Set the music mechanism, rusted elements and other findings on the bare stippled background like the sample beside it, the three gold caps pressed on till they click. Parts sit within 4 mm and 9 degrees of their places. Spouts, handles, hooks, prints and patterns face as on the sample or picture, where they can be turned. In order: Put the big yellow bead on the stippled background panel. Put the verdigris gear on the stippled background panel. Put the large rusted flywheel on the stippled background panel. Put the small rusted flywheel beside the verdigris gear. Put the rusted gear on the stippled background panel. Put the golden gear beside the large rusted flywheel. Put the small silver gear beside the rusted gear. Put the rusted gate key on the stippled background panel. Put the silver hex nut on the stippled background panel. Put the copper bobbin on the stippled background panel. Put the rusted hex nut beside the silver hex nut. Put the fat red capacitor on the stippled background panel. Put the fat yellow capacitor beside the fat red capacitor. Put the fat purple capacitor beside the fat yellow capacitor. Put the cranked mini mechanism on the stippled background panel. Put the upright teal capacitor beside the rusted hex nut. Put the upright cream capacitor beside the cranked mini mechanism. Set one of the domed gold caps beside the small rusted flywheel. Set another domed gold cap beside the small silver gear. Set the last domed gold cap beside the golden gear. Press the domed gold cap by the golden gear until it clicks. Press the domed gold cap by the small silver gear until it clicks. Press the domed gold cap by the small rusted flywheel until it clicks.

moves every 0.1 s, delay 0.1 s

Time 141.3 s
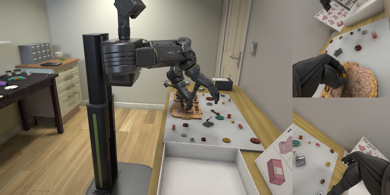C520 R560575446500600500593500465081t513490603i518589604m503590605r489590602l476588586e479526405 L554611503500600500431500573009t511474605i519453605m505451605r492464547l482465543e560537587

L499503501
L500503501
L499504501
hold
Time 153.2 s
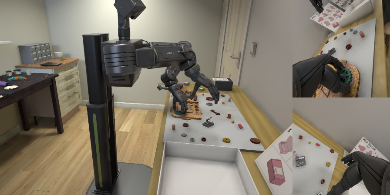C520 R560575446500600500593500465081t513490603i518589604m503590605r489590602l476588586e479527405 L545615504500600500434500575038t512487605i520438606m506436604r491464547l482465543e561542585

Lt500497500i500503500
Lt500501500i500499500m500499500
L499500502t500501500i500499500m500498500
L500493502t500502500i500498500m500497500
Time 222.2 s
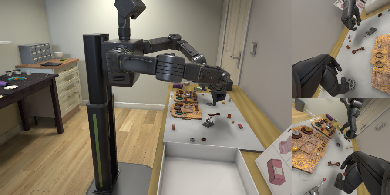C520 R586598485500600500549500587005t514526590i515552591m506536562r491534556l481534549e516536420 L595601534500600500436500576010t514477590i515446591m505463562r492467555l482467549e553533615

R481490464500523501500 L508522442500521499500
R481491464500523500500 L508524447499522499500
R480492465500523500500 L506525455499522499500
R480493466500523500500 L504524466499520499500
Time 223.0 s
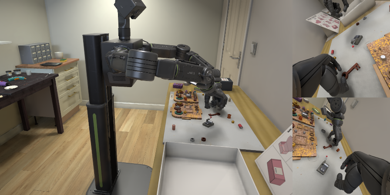C520 R573593460500600501587499549005t514526590i515552591m506536562r491534556l481534549e492532407 L599615507500600500473500596009t514476590i515445591m505463563r492467555l482467549e560548592

R485497473500524500500
R486498475499523500500
R487499479499523500500
R489499482499523500500
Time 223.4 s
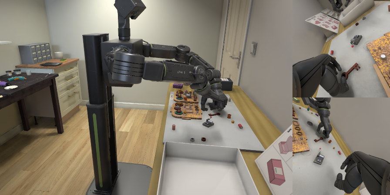C520 R568592451500600501597500523005t514526590i515552591m506536562r491534556l481534549e483534404 L599615507500600500473500596009t514476590i515445591m505463563r492467555l482467549e560549592

R492499487500520500500
R495499493
R498499497500506500500
hold
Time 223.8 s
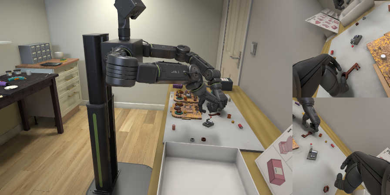C520 R566592446501600501600499502005t514526590i515552591m506536562r491534556l481534549e480535404 L599615507500600500473500596009t514476590i515445591m505463563r492467555l482467549e560549592

hold
hold
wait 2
R499499503 L499498502
hold
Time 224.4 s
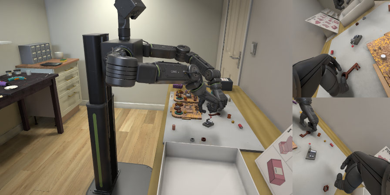C520 R566592446500600501600500501005t514526590i515552591m506536562r491534556l481534549e480535404 L599615507500600500473500596009t514476590i515445591m505463563r492467555l482467549e560549592

hold
L499499502
hold
hold
L497503497500499500500e501498494
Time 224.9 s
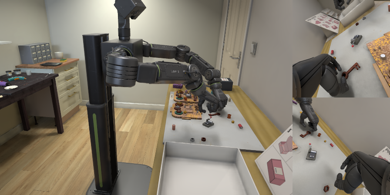C520 R566592447500600501600500502005t514526590i515552591m506536562r491534556l481534549e481535404 L599615507500600500473500596009t514476590i515445591m505463563r492467555l482467549e560548592

L495506493500497500500
L495511492500495500500
L495514493500494500500
L496514496
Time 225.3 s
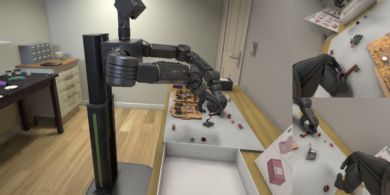C520 R566592447500600501600500502005t514526590i515552591m506536562r491534556l481534549e481535404 L598618505500600500468500595009t514476590i515445591m505463563r492467555l482467549e560548590

L498512499
L499508501
L499505501
hold
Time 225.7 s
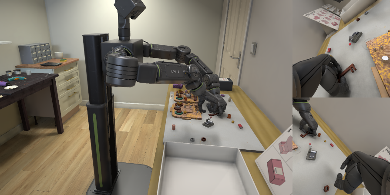C520 R566592447500600501600500502005t514526590i515552591m506536562r491534556l481534549e481535404 L598622504500600500467500594009t514476590i515445591m505463563r492467555l482467549e560550588

hold
L499500501
hold
hold
L499500501
L499501501
hold
Li499499501
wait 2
Lt500495500i500504501
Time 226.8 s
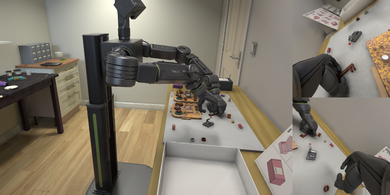C520 R566592447500600501600500502005t514526590i515552591m506536562r491534556l481534549e481535404 L598622504500600500467500594009t514476590i515445591m505463563r492467555l482467549e560550588

hold
Li500505500
Li501505500
R499499502 Lt500499500i501505500
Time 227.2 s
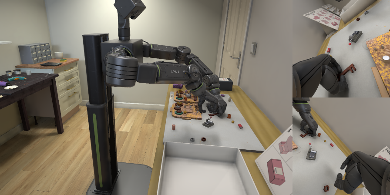C520 R566592447500600501600500502005t514526590i515552591m506536562r491534556l481534549e481535404 L598622504500600500467500594003t514472590i515449591m505463563r492467555l482467549e560550588

Lt500499500i500505500
Lt500497500i500505500
Lt500497500i500505500
Lt500499499i500501499
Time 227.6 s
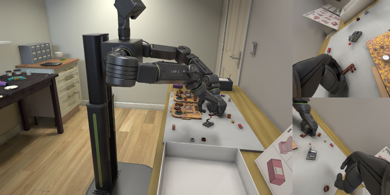C520 R566592447500600501600500502005t514526590i515552591m506536562r491534556l481534549e481535404 L598622504500600500467500594000t514470591i515453592m505463563r492467555l482467549e560550588

Lt501495497i501505497m500500498r500500499l501500499
Lt502491494i502509494m500500497r500500497l501500498
Lt501490494i502510494
L498498501500499500500t501489494i502511494m500500497l500500498
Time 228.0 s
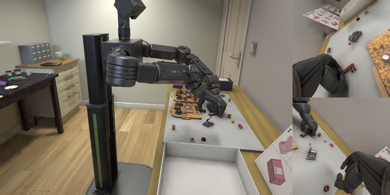C520 R566592447500600501600500502005t514526590i515552591m506536562r491534556l481534549e481535404 L598622504500600500467500594000t515469590i516453591m505463560r492467553l482467548e560550588

L498493501500498500500t501490495m500500497r500500498l500500498
L497488501500494500500r500500498
L495484501500488500500m500500497r500500498l500499498
L490483501500482500500e502472499
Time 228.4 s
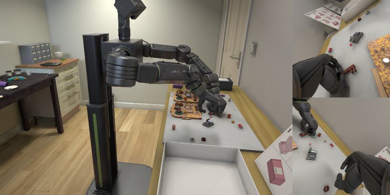C520 R566592447500600501600500502005t514526590i515552591m506536562r491534556l481534549e481535404 L597619504500600500461500592000t515470590i517454591m505463557r492467551l482466546e560547589

L486484500500479500500t501489494m500500497r500500498l500499498e501473498
L481486500500478500500e500479500
L477488499500477500500e500489499
L475490499500477500500m500499498r500499499l500499499
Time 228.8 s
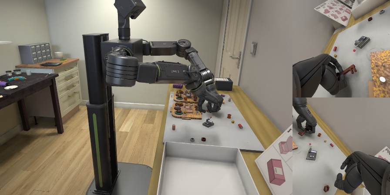C520 R566592447500600501600500502005t514526590i515552591m506536562r491534556l481534549e481535404 L592615504500600500439500579000t515469590i517454591m505463554r492467549l482465544e560539589

L473491499500477500500
L472493499500477500500
L471495499500477500500
L472497499500477500500t502489494r500499499
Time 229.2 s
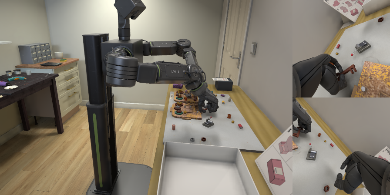C520 R566592447500600501600500502005t514526590i515552591m506536562r491534556l481534549e481535404 L584612504500600500422500563000t515469590i517454591m505462552r492466548l482464543e560539589

L473499499499478500500
L476501499499478500500
L479503500500478500500e501506481
Re502497501 L483506500500478500500e499504477
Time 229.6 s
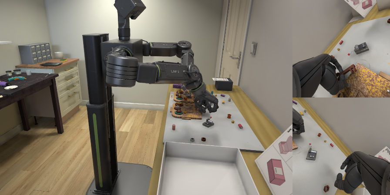C520 R566592447500600501600500502005t514526590i515552591m506536562r491534556l481534549e481535404 L574613503500600499407500537000t515469590i517454591m505462552r492465547l482464543e561542584

L488507500501479500500r499499499e500497475
L493507501500483500500e499496479
L496504501
hold
